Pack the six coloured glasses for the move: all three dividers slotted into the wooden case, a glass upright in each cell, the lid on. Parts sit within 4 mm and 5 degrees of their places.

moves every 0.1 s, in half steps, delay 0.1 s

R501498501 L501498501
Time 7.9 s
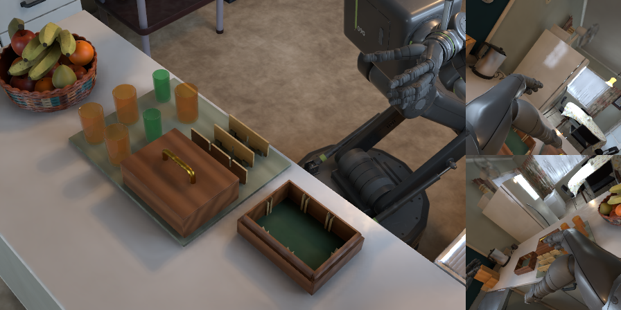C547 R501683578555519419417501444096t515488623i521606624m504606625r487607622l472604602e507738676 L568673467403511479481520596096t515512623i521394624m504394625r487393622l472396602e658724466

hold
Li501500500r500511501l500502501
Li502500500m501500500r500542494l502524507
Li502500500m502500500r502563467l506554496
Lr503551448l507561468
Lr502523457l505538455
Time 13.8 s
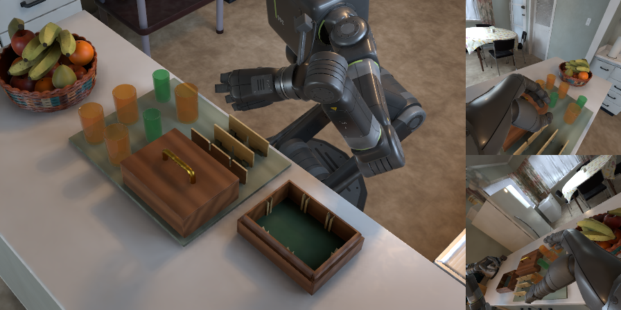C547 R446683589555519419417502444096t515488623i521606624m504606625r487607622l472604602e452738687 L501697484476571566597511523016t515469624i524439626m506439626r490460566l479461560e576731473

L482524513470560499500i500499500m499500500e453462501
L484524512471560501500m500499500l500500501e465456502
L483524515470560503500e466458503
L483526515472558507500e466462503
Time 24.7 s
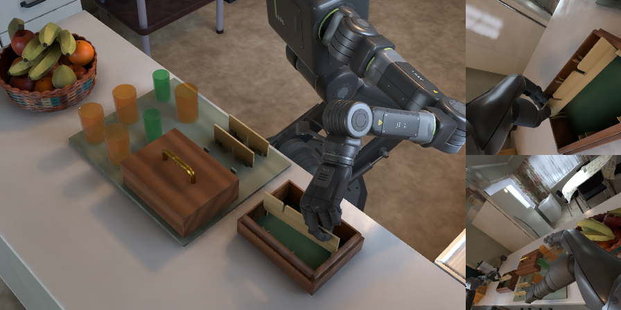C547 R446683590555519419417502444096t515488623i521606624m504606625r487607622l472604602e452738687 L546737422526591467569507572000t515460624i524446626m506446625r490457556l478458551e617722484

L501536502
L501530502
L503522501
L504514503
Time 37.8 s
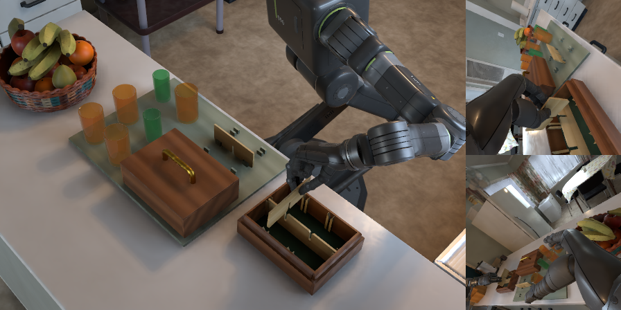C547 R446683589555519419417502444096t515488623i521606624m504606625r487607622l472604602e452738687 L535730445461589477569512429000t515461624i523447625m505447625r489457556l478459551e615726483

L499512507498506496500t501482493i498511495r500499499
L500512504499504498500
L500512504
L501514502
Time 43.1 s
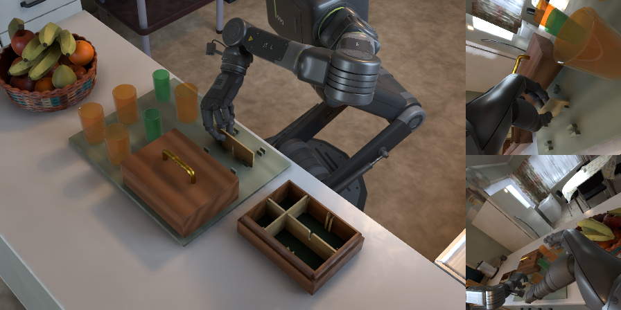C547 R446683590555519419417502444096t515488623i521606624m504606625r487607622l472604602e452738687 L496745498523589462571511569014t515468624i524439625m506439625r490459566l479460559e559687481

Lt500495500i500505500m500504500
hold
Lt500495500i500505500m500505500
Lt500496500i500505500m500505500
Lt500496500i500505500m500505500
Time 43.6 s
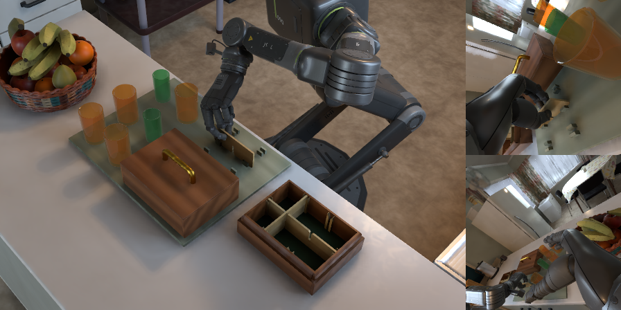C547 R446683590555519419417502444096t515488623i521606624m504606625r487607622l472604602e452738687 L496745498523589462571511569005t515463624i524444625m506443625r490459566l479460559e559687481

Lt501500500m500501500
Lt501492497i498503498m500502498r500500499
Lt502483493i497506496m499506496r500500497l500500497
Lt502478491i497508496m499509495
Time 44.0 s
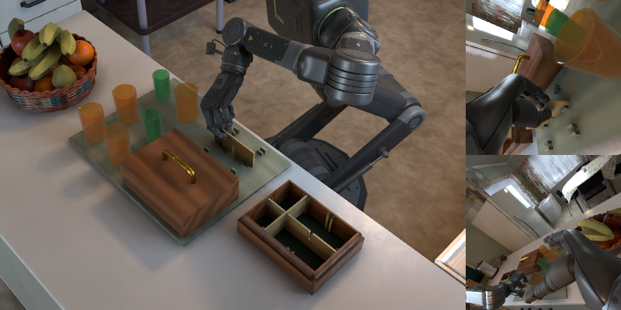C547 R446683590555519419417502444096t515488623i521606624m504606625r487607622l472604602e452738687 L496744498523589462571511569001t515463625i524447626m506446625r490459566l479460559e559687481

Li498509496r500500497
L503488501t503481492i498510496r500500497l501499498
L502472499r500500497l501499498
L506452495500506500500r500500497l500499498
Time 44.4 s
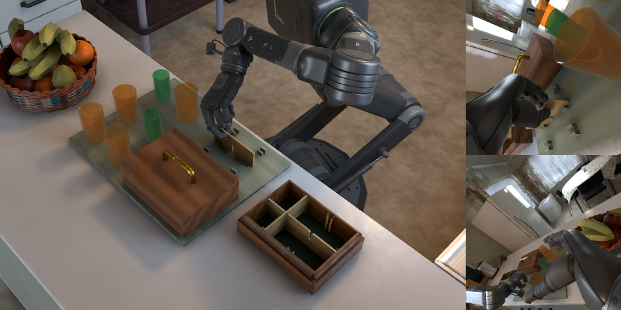C547 R446683590555519419417502444096t515488623i521606624m504606625r487607622l472604602e452738687 L496744498523589462572511569000t514460624i523447625m506446625r490460562l479460556e559687481

L513432487500518500500
L530428470500532500500r500499497l500500498
L550440444500544500500
L566464425500552500500r500499497l500499498
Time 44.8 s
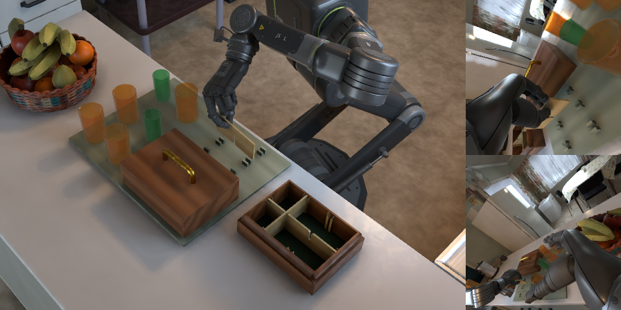C547 R446683590555519419417502444096t515488623i521606624m504606625r487607622l472604602e452738688 L498732495519589459579511560000t515460624i523447625m506446625r490459559l479459554e570687479

L570482416501556502500
L572490415500560500500
L571494414499560498500r499499499l500500499
L570494416499562498500
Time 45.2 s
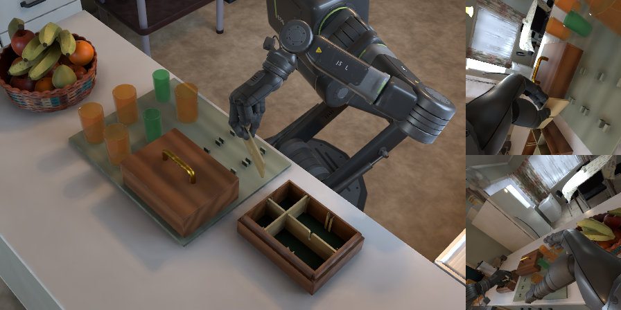C547 R446683590555519419417502444096t515488623i521606624m504606625r487607622l472604602e452738687 L511728479502590456596511526000t515460624i523447625m506446625r490458557l478458552e602711477

L570496416498562501500
L570494416498562501500
L569494414498562501500t502482492r500499500
L568494415498560501500
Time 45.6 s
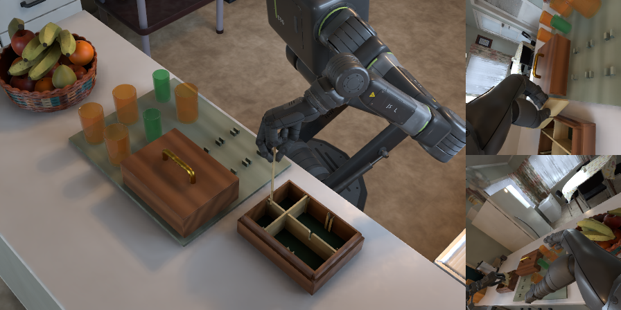C547 R446683590555519419417502444096t515488623i521606624m504606625r487607622l472604602e452738687 L525727462483590459598511484000t515460624i523447625m506446625r490458556l478458551e617731485

L568496413498560501500
L568496413497558499500
L568498415499552498500
L555504431499542498500
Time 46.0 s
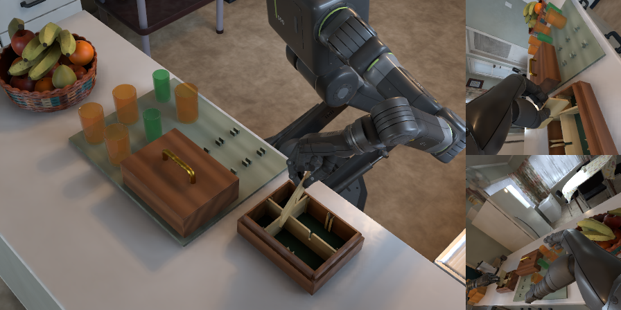C547 R446683590555519419417501444096t515488623i521606624m504606625r487607622l472604602e452738687 L538727444467589469583512446000t514460623i523447625m506446625r490457556l478458551e617730485

L537516453497528499500
L519518475496514497500
hold
hold
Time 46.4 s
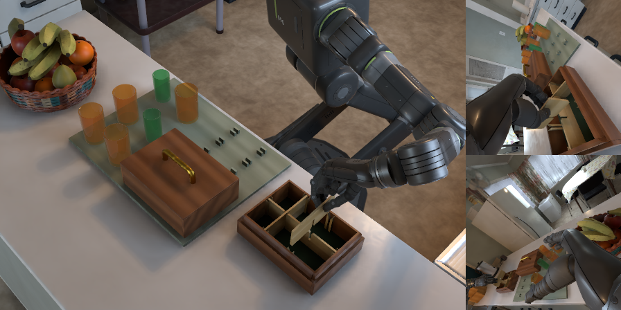C547 R446683589555519419417502444096t515488623i521606624m504606625r487607622l472604602e452738687 L546729434461589477570512429000t514460623i523447625m506446625r490457556l478458551e613725482

hold
hold
hold
L499496503
L498496505
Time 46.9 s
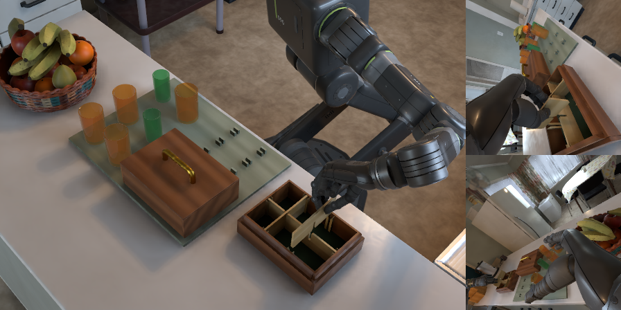C547 R446683590555519419417502444096t515488623i521606624m504606625r487607622l472604602e452738687 L547730433462589476569511429000t514460623i523447625m506446625r490457556l478458551e613724482

Lt501482493i499509496m500510495
hold
L501498502
Li498507497
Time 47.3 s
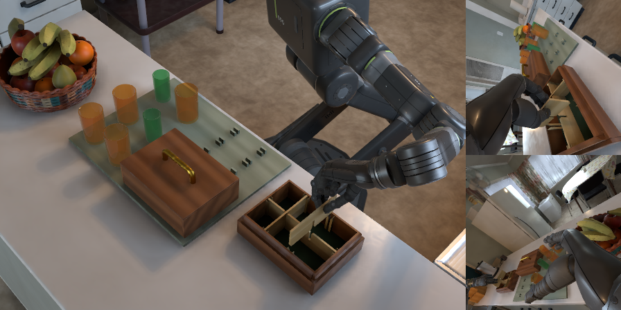C547 R446683590555519419417502444096t515488623i521606624m504606625r487607622l472604602e452738687 L546729434462589476569511429000t514460624i524448625m507446625r490457556l478458551e613724482

L501502502499500503500
L504510503498500505500
L504516504499500507500
L504518504
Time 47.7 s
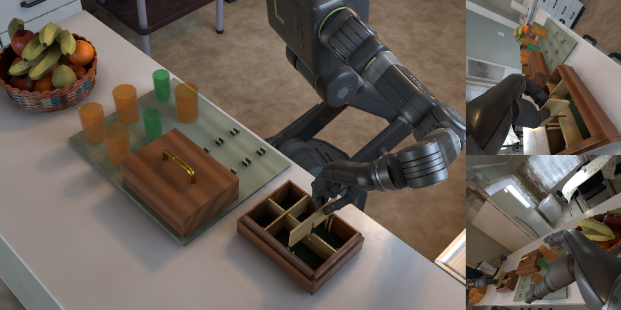C547 R446683590555519419417502444096t515488623i521606624m504606625r487607622l472604602e452738687 L547731434460588476569512429000t514460624i524447625m507446625r490457556l478458551e614726482

L502520504
L499522503
L499528503
L499534503
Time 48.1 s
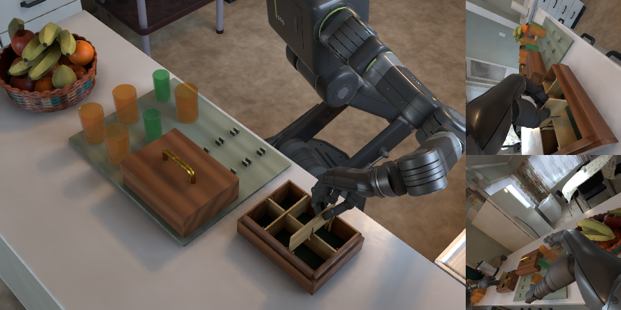C547 R446683590555519419417502444096t515488623i521606624m504606625r487607622l472604602e452738687 L547736434459588476569513429000t514460624i524447625m507446625r490457556l478458551e616728484

L501534502
L501530502
L501526502t503482492
L499522503
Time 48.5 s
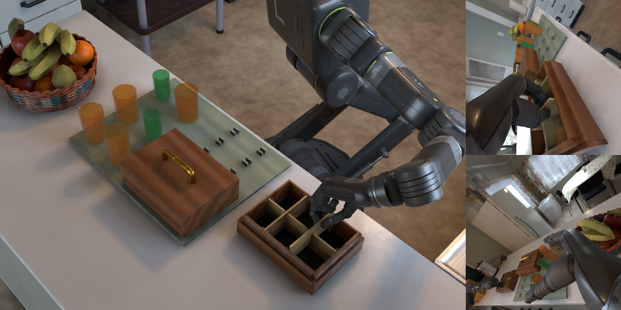C547 R446683590555519419417502444096t515488623i521606624m504606625r487607622l472604602e452738687 L547743434459588476569513429000t514460624i524447625m507446625r490457556l478458551e618730485

L499512503
hold
hold
Lt501491497i499504499m499505497
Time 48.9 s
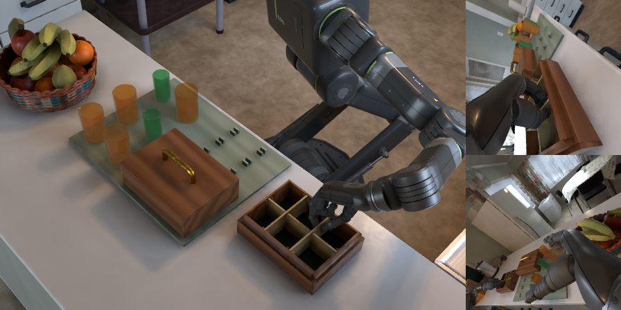C547 R446683590555519419417501444096t515488623i521606624m504606625r487607622l472604602e452738687 L547746434459588476569513429000t515460623i524447625m507446625r490457556l478458551e619731486

L501496502t500500501i500500501m500501500
Lt500501500i500499500m500499500
L501494502t500501499i500498499m500498500
L499492503t500501499i500498499m500498499
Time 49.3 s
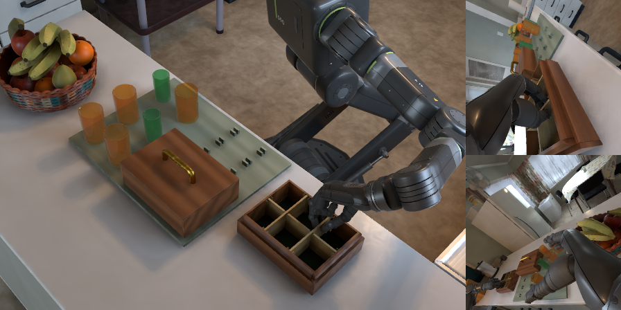C547 R446683590555519419417502444096t515488623i521606624m504606625r487607622l472604602e452738687 L547745434459588476569513429002t515462624i524446625m508445625r490457556l478458551e619731486

L499486503t500502500i500497500m500497500
L499474503t500509500i500491500m500491500r500502503l500501503
L494460505499498498500t500515501i500486501m499486501r500503504
L473448522504488494500t500519501i500482501m499483501r500502506l501502506
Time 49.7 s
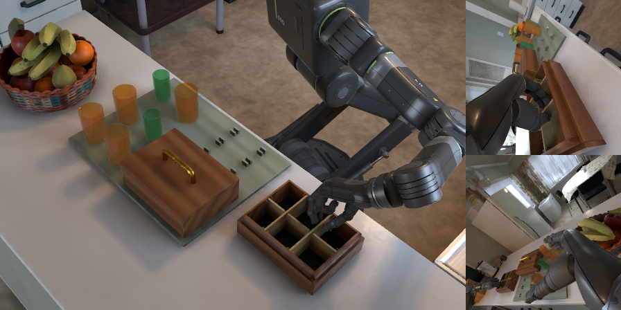C547 R446683589555519419417501444096t515488623i521606624m504606625r487607622l472604602e452738687 L547742434459588476569513429014t515467623i524439625m508438625r490458558l478459552e618730485

L447448542510476488500t500519500i500481500m499482500r500501505l501500504
L422458559515464486500t500515500i499485500m500486500
L408472567519456484500m500491500r500500502l500500502
L406484571522450482500r500500502
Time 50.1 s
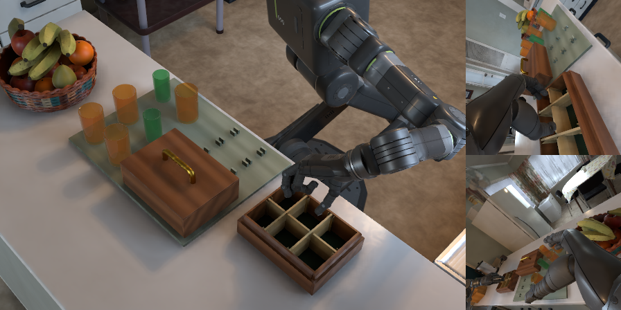C547 R446683590555519419417502444096t515488623i521606624m504606625r487607622l472604602e452738688 L535734442471593476582511444057t515489624i524417625m507417625r490460563l478460557e616727484

L406486571528448484500i500499500r500500502
L406488571530446488500l500500501
L408488568530444489500r500500501
L410488567532444493500
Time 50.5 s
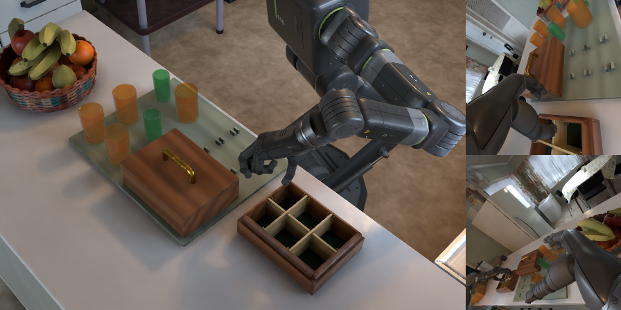C547 R446683589555519419417502444096t515488623i521606624m504606625r487607622l472604602e452738687 L517732456489598487597508479061t515491624i524415626m507415626r490460566l478460559e610721480

L412488566534442497500l501501501
L416492564533442499500e450460489
L416490564533442504500
L418488565533444508500
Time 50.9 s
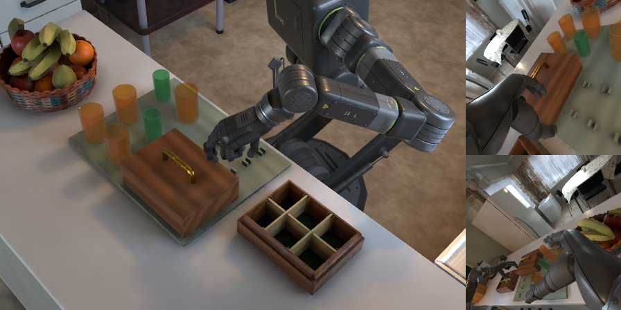C547 R446683589555519419417502444096t515488623i521606624m504606625r487607622l472604602e452738687 L499730470493600506598505521061t515491624i524415626m507415626r490460566l479461560e600713476

L419492567534444510500
L417492568530442512500e437460495
L417490568529442514500e435456499
L416490570527444518500e428456502
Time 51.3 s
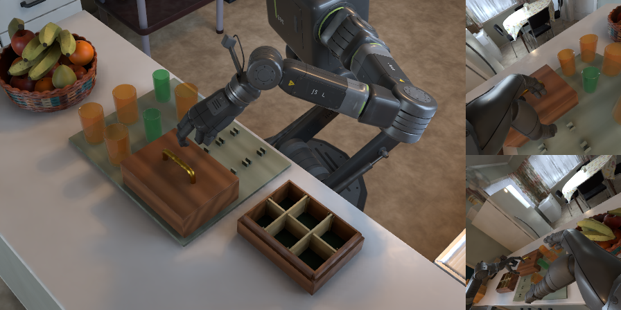C547 R446683589555519419417502444096t515488623i521606624m504606625r487607622l472604602e452738687 L481729483480595522582503558061t515491624i524415626m507415626r490460566l479461560e588705475

L416490573526446521500e420456506
L416494573521448521500
L420498568519452520500
L441510552512464516500
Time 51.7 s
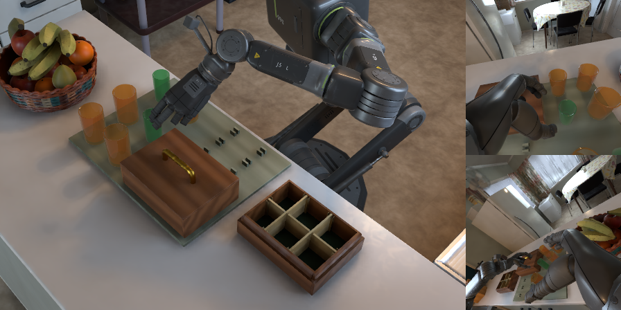C547 R446683590555519419417502444096t515488623i521606624m504606625r487607622l472604602e452738688 L463727498459587526555501583061t515491624i524415626m507415626r490460566l479461560e572696476

L461518535508478512500
L485514514504490507500
hold
L503498501
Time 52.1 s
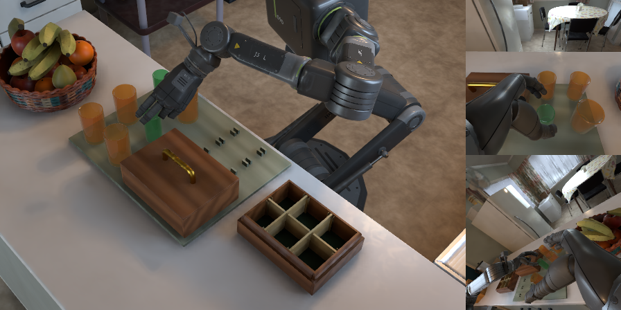C547 R446683590555519419417502444096t515488623i521606624m504606625r487607622l472604602e452738688 L455730504449583524543500590061t515491624i524415626m507415626r490460566l479461560e561694478

hold
hold
hold
L502498499
L504498498
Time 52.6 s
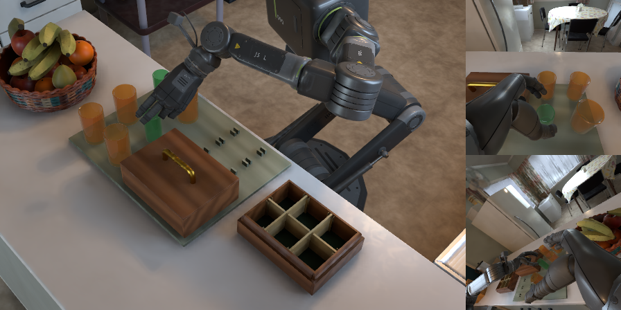C547 R446683590555519419417502444096t515488623i521606624m504606625r487607622l472604602e452738688 L455730504449583524543500590061t515491624i524415626m507415626r490460566l479461560e560694478

hold
hold
hold
L504516498500498500500t500494500i500505500m500505500
L504534498e497506499
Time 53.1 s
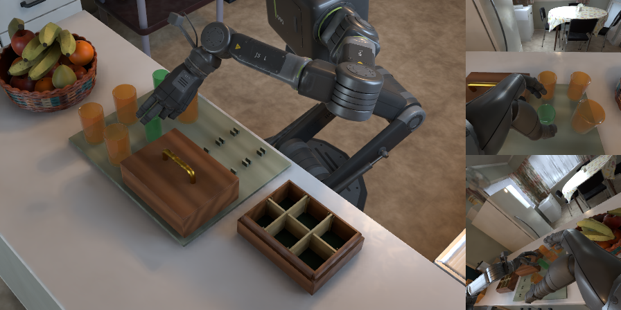C547 R446683590555519419417502444096t515488623i521606624m504606625r487607622l472604602e452738688 L455730503449583524543500590061t515491624i524415626m507415626r490460566l479461560e561694478

L504542500501498497500i500505500m500505500
L503530501t500496500i500505500m500505500
L501518502500500500500t500496500i500505500m500506500
Lt500496500i500505500m500506500
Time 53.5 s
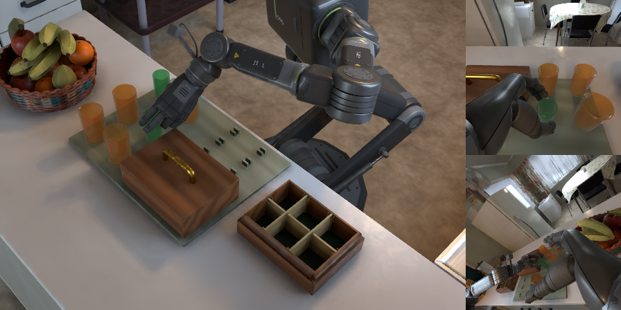C547 R446683590555519419417502444096t515488623i521606624m504606625r487607622l472604602e452738688 L456738503450583524542499591048t515485624i524422626m507422626r490460566l479461560e560696477

Lt500496500i500506500m500506500
L503498501t500496500i500506500m500506500
Lt500496500i500506500m500506500
Lt500499500i500501500m500501500
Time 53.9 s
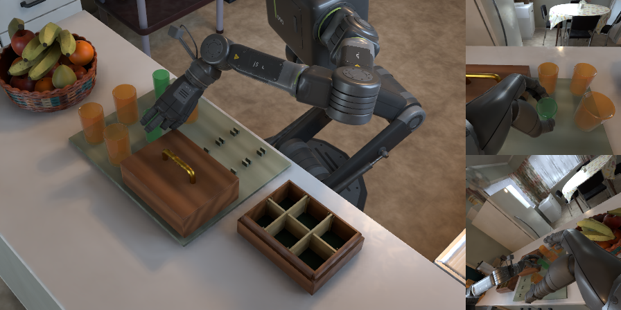C547 R446683590555519419417502444096t515488623i521606624m504606625r487607622l472604602e452738688 L456738503449583524542500591038t515481624i524429626m507429626r490460566l479461560e560696477

Lt501492499i500503499m500503498r500500499l500500499
Lt501485497i499506498m499506497r500500497l500500497
Lt502482496i499508498m499508497l501500497
Li499508498r500500497
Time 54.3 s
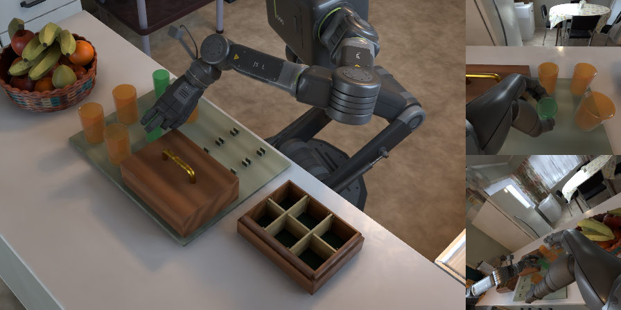C547 R446683590555519419417502444096t515488623i521606624m504606625r487607622l472604602e452738688 L456738503450583524542500591035t515480624i524430625m506430625r490460564l479461558e560696477

Lt501483497i499510498m500509498r500500497l501499497
L503488501
L503470501r500500497l500500498
L502444499500498500500r500499497l500500498
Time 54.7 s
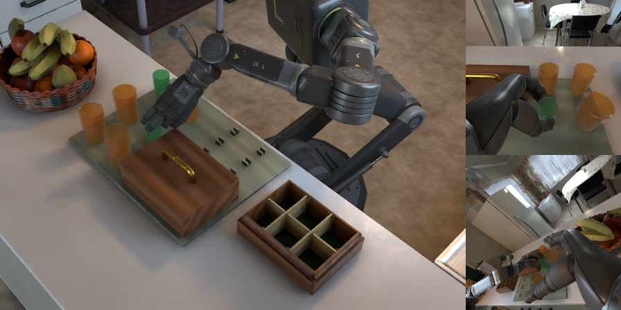C547 R446683590555519419417502444096t515488623i521606624m504606625r487607622l472604602e452738688 L456737503450583524542500591035t515480624i524430625m506430625r490460561l479460555e560696477

L504418498500494500500
L514406488500492500500e511462513
L533406472500490500500t502482496r500499498l500499498
L553426449500488500500
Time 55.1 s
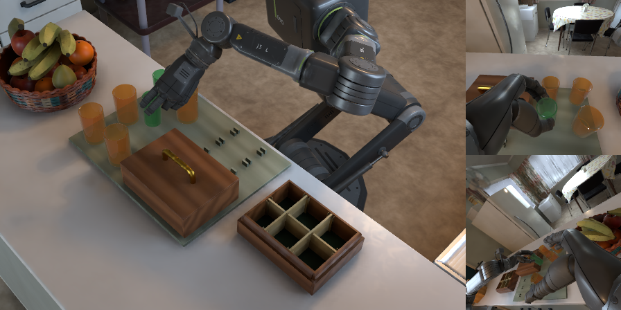C547 R446683590555519419417502444096t515488623i521606624m504606625r487607622l472604602e452738688 L457722502449583522538499592035t514480624i524430625m506430626r490459558l479460553e561691479

L569458432500486500500
L577486422500484500500r499499499l500499499
L583500419500484500500e579536488
L582506422498484501500e581540491
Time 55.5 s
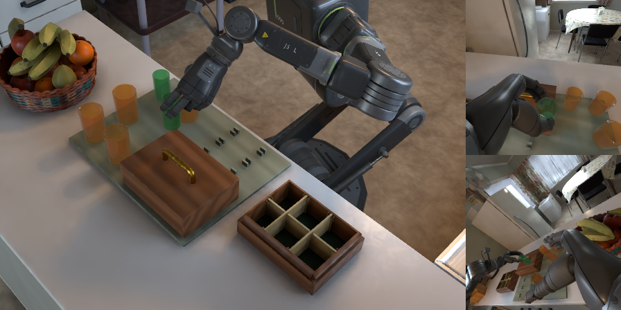C547 R446683590555519419417502444096t515488623i521606624m504606625r487607622l472604602e452738688 L471714488447583517529499596035t515480624i524430625m506430626r490458556l478459551e574693477

L583506424498484501500i499509498r500499499e578544495
L582506422500484500500
L580506423500484500500
L579506421499484498500
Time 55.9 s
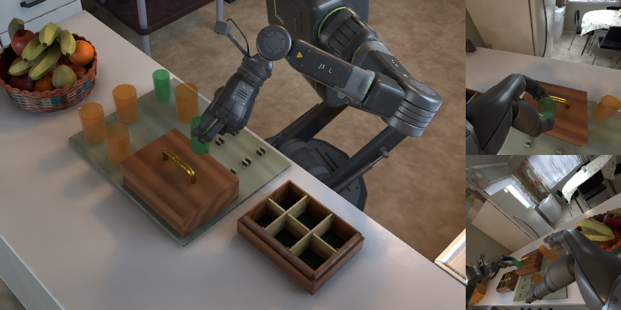C547 R446683590555519419417502444096t515488623i521606624m504606625r487607622l472604602e452738687 L487716471445583511518499598035t515480624i524430625m506430626r490457556l478458551e590702476

L580506423499484498500
L580504423500484500500
L580506423500484500500
L580508423500486500500
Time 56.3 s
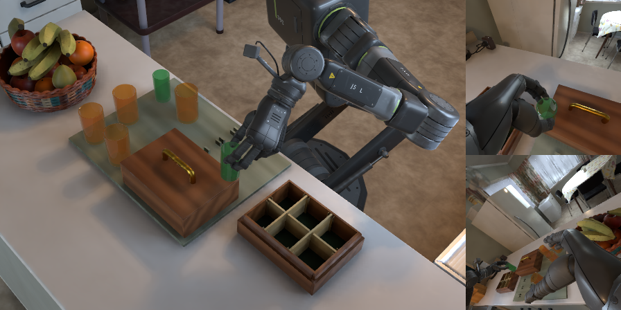C547 R446683590555519419417502444096t515488623i521606624m504606625r487607622l472604602e452738687 L503718455444583504507499600035t515480624i524430625m506430626r490457556l478458551e602712477

L577510426500488500500
L565514437497490499500
L546522457497492499500
L523520480
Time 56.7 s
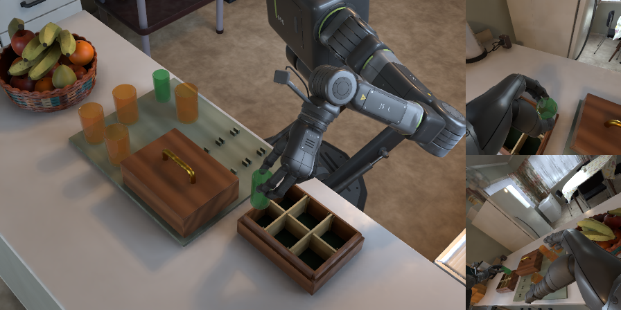C547 R446683589555519419417502444096t515488623i521606624m504606625r487607622l472604602e452738687 L518721440444583500499500600035t515480624i524430625m506430626r490457556l478458551e610721480

L508510494500498500500
hold
hold
L502496504
L502498504
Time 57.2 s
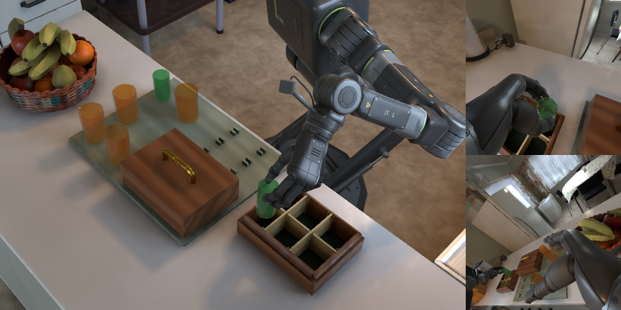C547 R446683589555519419417502444096t515488623i521606624m504606625r487607622l472604602e452738687 L519723438444583499498500600035t515480624i524430625m506430626r490457556l478458551e612723481

L500506504501500497500
L497516504504500494500
L497522504
L499528503e503514505
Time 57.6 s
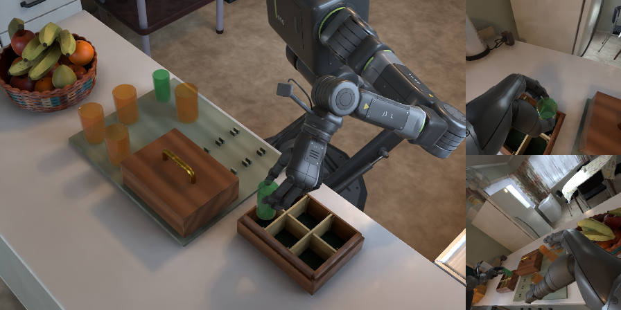C547 R446683590555519419417502444096t515488623i521606624m504606625r487607622l472604602e452738687 L519726439447585500498498600035t515480624i524430625m506430626r490457556l478458551e612723481

L502534504
L502538504
L503536501
L501532502
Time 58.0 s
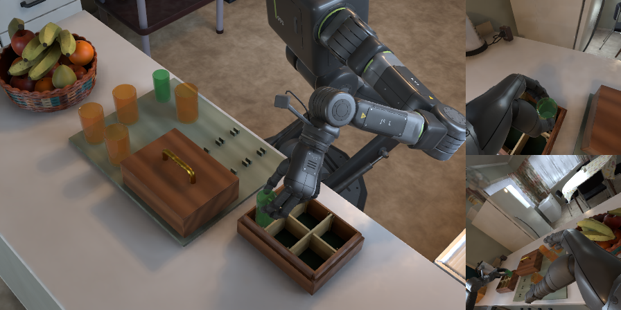C547 R446683589555519419417502444096t515488623i521606624m504606625r487607622l472604602e452738687 L519734439447585500498498600035t515480624i524430625m506430626r490457556l478458551e614726482

L502524504
L502518504
hold
hold
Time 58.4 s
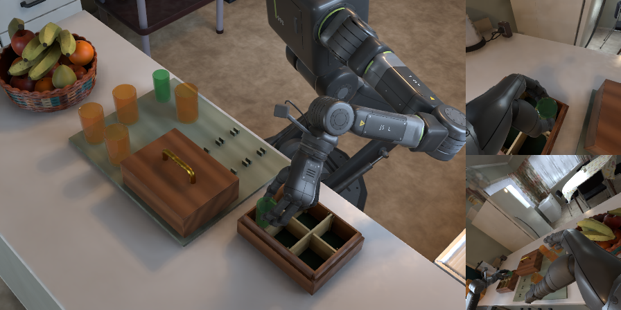C547 R446683589555519419417502444096t515488623i521606624m504606625r487607622l472604602e452738687 L519739439447585500498498600035t515480624i524430625m506430626r490457556l478458551e616727483

hold
hold
hold
L499498503
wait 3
Lt501491498i499505499m500504498
L499496503t500501500i500501500m500501500
L499494503i500499500m500499500
Lt500501500i500498500m500498500
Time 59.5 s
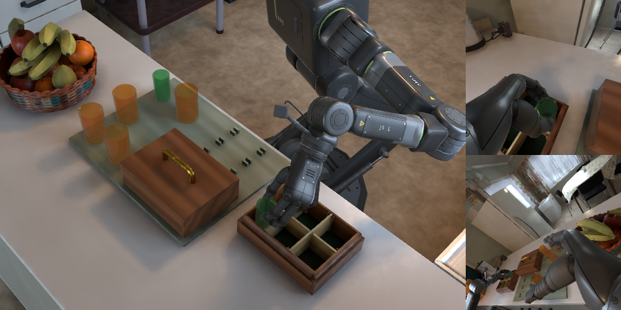C547 R446683590555519419417502444096t515488623i521606624m504606625r487607622l472604602e452738687 L519739439447585500498498600036t515481624i524430625m506430625r490457556l478458551e616727483

L501492502t500501500i500497500m500497500
L501486502t500502500i500497500m500497500
L502472504t500507500i500491500m500491500r500500503l500501503
L499456507t501512500i500487500m500486500r500501503
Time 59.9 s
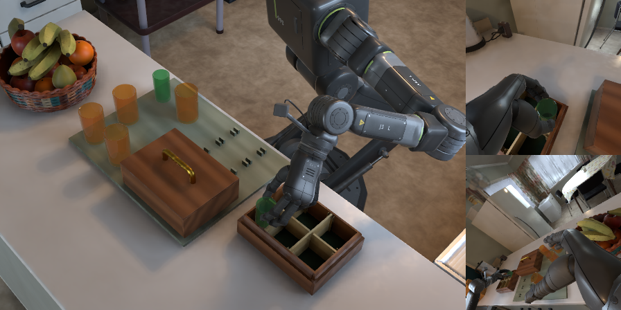C547 R446683590555519419417502444096t515488623i521606624m504606625r487607622l472604602e452738687 L519738439447585501498498600041t514483624i524427626m506427626r490457556l478458551e615727483

L488440526499504503500t501515500i500484500m500483500r500502507l501502506
L472436552500510504500t501510500r500501504l501501503
L458452578499514507500r500500504
L451474595499516507500t500501500r500500502l500500502
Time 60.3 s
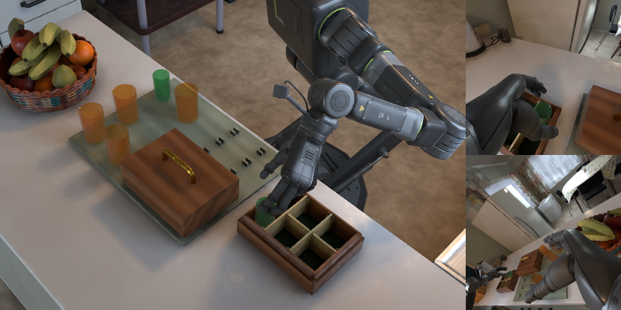C547 R446683589555519419417502444096t515488623i521606624m504606625r487607622l472604602e452738687 L517727444445584502501498600073t515497625i524410626m506410626r490459562l479461556e612724481

L448490603499520507500r500500502
L447496604502522508500r500500502
L446498603503522510500r500500502l500500502
L444498603503520510500
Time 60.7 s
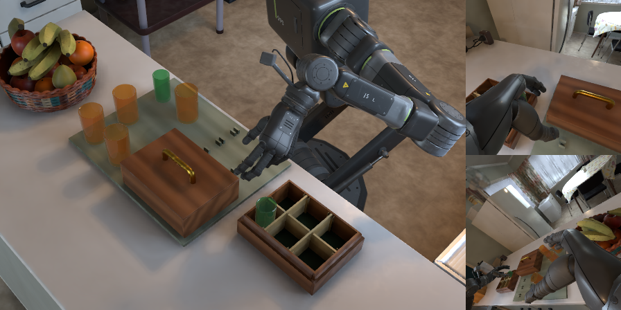C547 R446683590555519419417502444096t515488623i521606624m504606625r487607622l472604602e452738687 L506724463442581509514499599075t515498625i524409626m506408626r490459564l478461558e609720479

L444498603503522510500r500501501l501500501e466468490
L446498603502522508500e467462492
L448498602502522508500e462456490
L447498604503522510500e451454491
